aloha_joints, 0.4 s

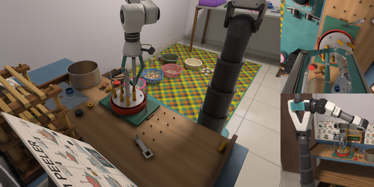R joints 27 64 -62 127 52 -81 71, 381 -291 120, 1 0 -100, 98 -21 1, 0, tips 0 -4 199, 5 4 201, -6 4 199. Torso joints 539. Base. Camera 866 172 567, -60 -53 -60, -65 76 -2
[0.473, 1.120, -1.082, 2.209, 0.900, -1.408, 1.245, 0.00, 0.000, -0.004, 0.199, 0.005, 0.004, 0.201, -0.006, 0.004, 0.199, 0.539, 0.000, 0.000, 0.000]

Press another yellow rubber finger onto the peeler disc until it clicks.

[0.481, 1.118, -1.079, 2.228, 0.910, -1.431, 1.258, 0.02, 0.000, -0.009, 0.199, 0.007, 0.004, 0.199, -0.008, 0.004, 0.199, 0.539, 0.000, 0.000, 0.000]
